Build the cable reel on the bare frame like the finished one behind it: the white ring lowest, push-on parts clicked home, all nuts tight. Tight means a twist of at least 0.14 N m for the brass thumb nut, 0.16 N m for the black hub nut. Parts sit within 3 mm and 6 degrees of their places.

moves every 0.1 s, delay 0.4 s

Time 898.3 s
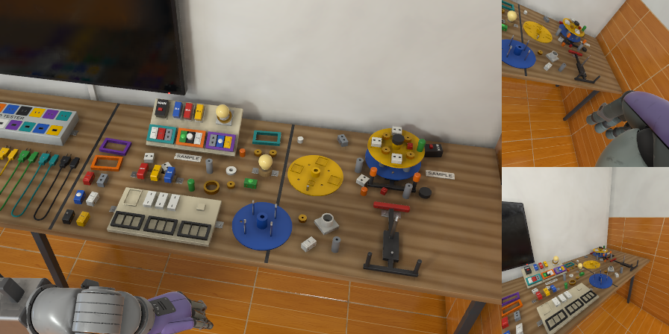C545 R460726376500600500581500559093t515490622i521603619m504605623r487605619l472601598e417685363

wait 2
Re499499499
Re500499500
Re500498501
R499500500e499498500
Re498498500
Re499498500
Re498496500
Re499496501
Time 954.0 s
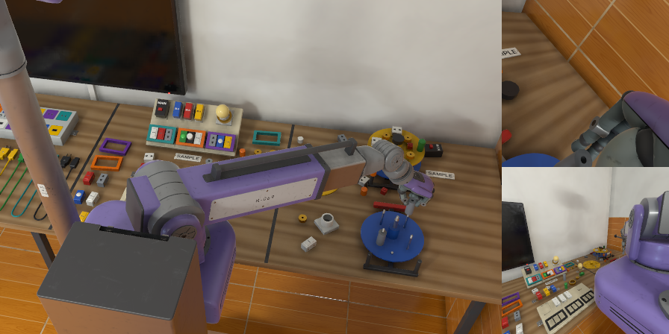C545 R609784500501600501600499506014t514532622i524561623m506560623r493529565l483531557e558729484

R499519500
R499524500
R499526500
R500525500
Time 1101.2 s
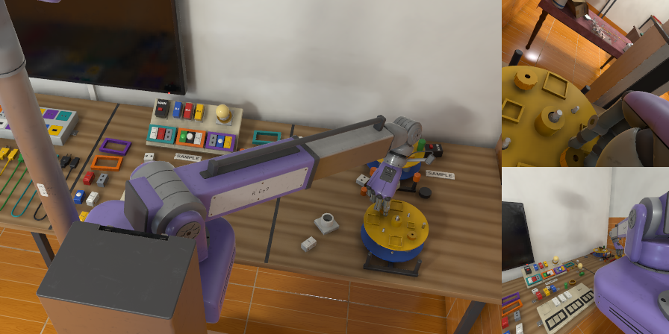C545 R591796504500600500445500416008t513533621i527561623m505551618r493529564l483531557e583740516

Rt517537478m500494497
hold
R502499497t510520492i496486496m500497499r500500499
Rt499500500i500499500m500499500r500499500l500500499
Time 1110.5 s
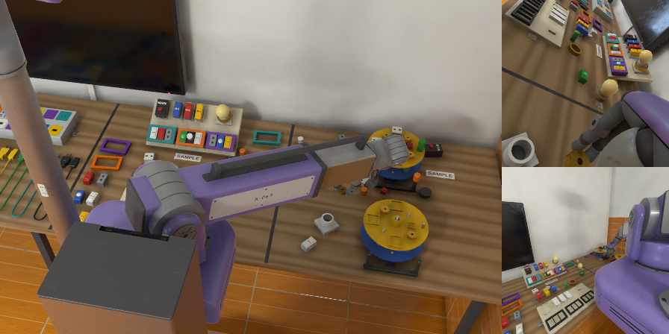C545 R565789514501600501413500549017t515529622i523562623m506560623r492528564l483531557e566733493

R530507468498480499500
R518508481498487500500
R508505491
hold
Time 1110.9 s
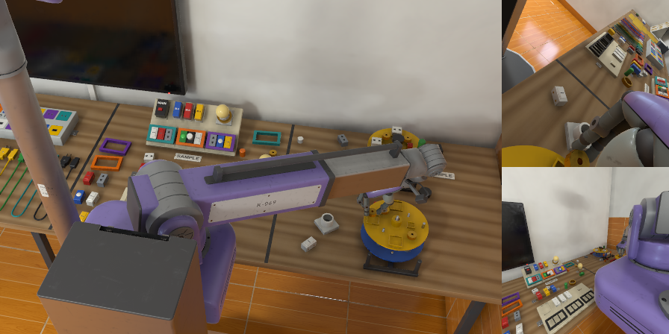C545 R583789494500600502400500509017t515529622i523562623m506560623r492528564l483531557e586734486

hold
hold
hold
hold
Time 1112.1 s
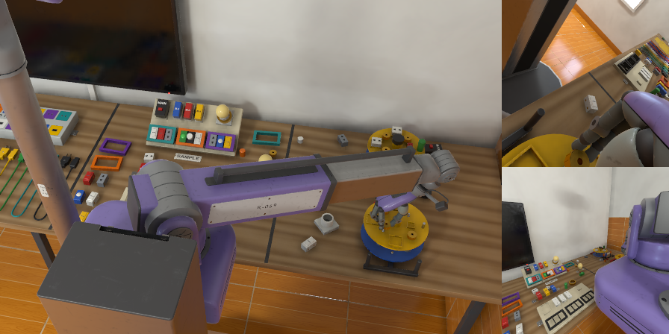C545 R589791487500600500400500494017t515529622i523562623m506560623r492528564l483531557e593736484

R499504500
hold
hold
R500500500500512500500
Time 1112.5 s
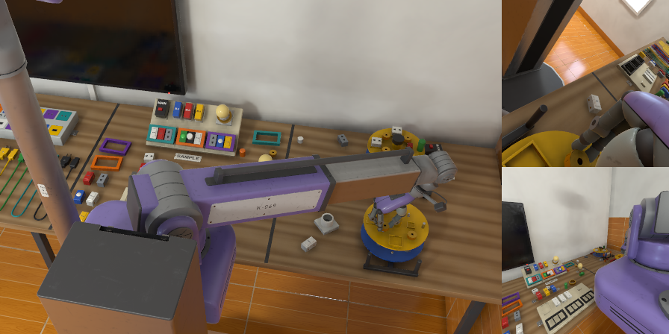C545 R589794487500600500400500491017t515529622i523562623m506560623r492528564l483531557e593738485

R501500499500525500500
R501500499500543499500
R500500499500555499500
R500500500500563500500
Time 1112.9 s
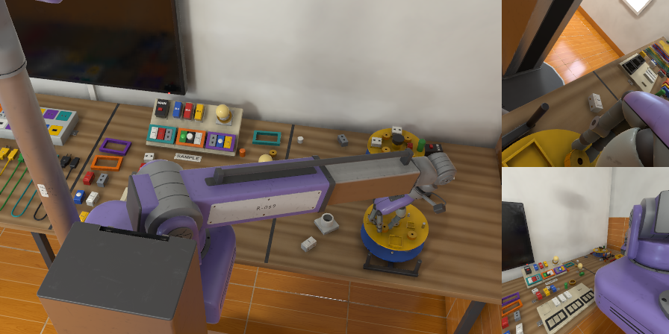C545 R588795487500600500400500491017t515529622i523562623m506560623r492528564l483531557e593739485

R500500500501565500500
R500500500501565500500t503513495i499493498r500501498
R499500499501566499500
R499500499500565499500
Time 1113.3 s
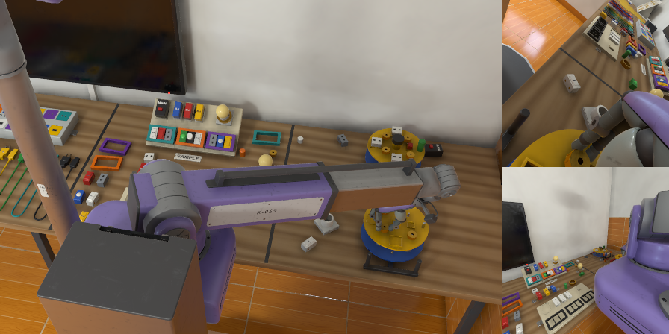C545 R589795487501600499408501538016t514530622i523562623m506561623r492528564l483531557e592739474

R499500500500566499500
R499499500500566499500
R499499500500565499500
R499499499500559499500
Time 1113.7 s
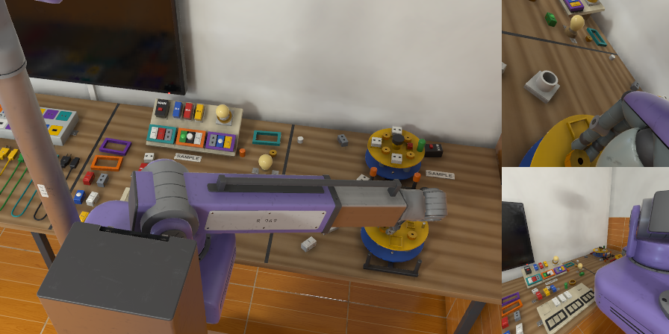C545 R589795487500600499468501595016t514530621i524562623m506561623r492529564l483531557e578739458

R499499500500554498500
R499499500500551498500
R499499501500548499500
R499499501500547499500
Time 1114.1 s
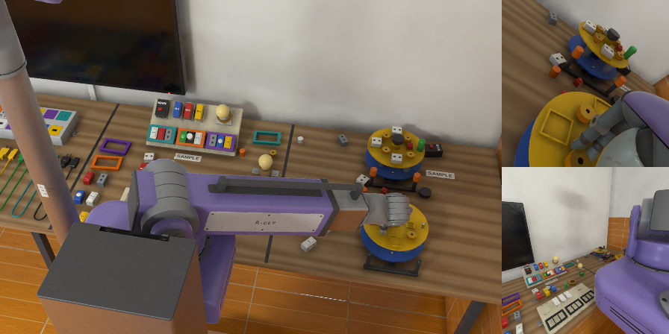C545 R589796487498600499551502586016t514530621i524562623m506561623r492529564l483531557e555738457

R499499501499549499500t504513496m500494497
R499500501499553499500
R500499501499558500500
R500499501499562500500
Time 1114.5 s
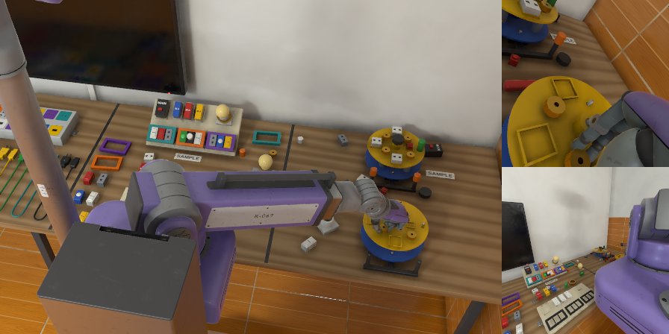C545 R589796487499600500591501542016t514530621i524562623m506561623r492529564l483531557e542737465

R500499501498565500500
R500500501498565500500
R500500501499566500500
R500500501499566501500
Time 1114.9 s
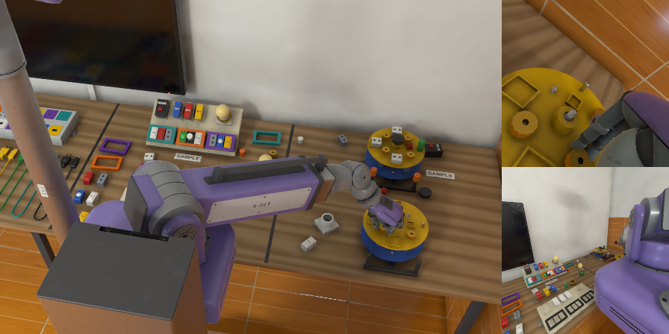C545 R588796487499600501595501468017t515530621i524562623m506561622r492529564l483531557e540737480

R500499501499565501500
R501500501499565501500
R500500500500565501500
R501500500500565501500
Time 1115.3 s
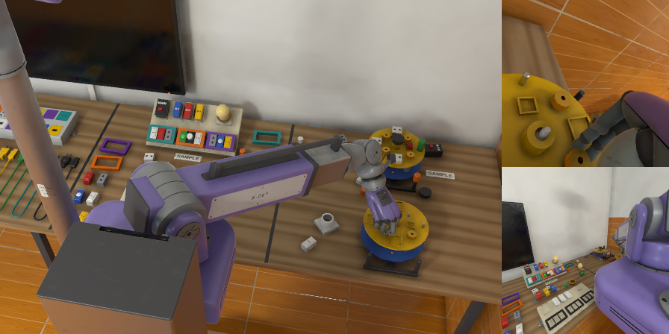C545 R589796487500600501548501412017t515530621i524562623m506561622r492529564l483531557e554738497

R501499500500555502500
R501499500500533502500
hold
hold
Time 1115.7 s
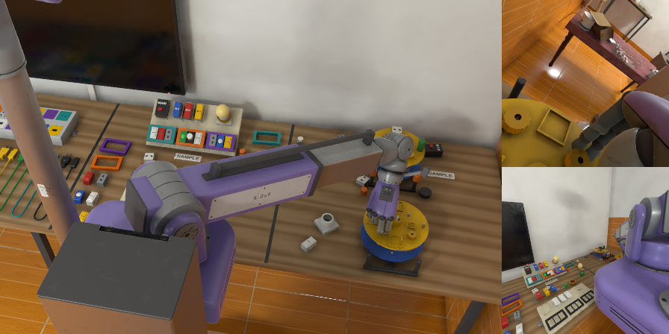C545 R588796487501600500466501406016t515530621i524562623m506561622r492529564l483531557e575739502

hold
R500499500500498500500t501507498i499495499m500497499r500500499
R500499500500497500500t500501500i500499500m500499500r500500499l501500500
R500500500500496500500t500499500i500501500m500501500r499500500l499500500
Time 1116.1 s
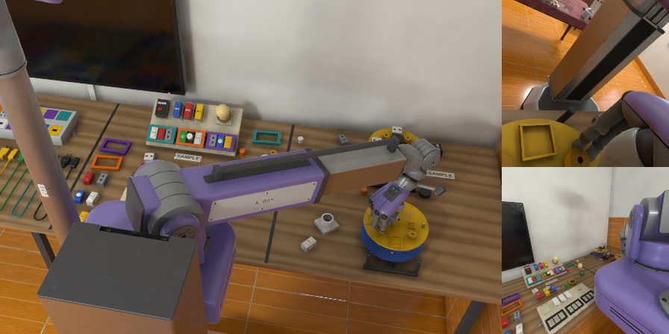C545 R589796487500600500419500442016t515530621i524562623m506561622r492529564l483531557e587740496

R500500500500495500500r499500500l499500500
R499500500500491500500t500499500i500501500m500501500r500500499l500500501
R499499500500485500500t500499500m500501500r501500500l501500500
R499499500500467499500t500496500i500504500m500504500
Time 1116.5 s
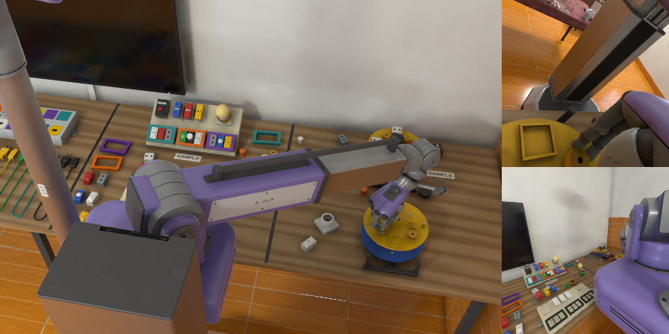C545 R589795487500600500420500441018t515530621i524563623m506561623r493529564l483531557e587740496

R500499500501449499500
R499499500500436500500
R499499500500434500500t500499500m500502500r499500502l500500502
R499499500499433499500i500501500m500503500r499501506l500500506
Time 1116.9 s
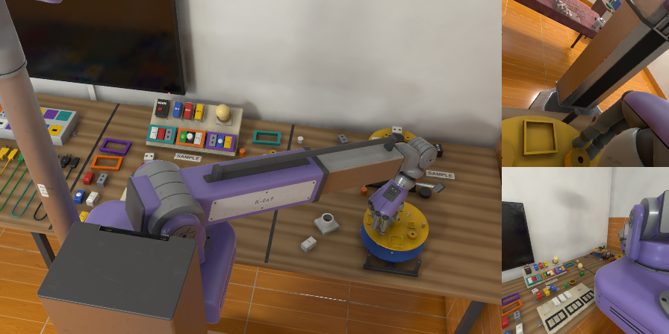C545 R589796487500600500427500432021t515528622i524565623m506563623r492529564l482531557e584740498

R499499499500433499500m500503500l500501510
R499499500500433499500r499502510l500501506
R499499500500433499500i500501500
R499499500501432499500l500501502
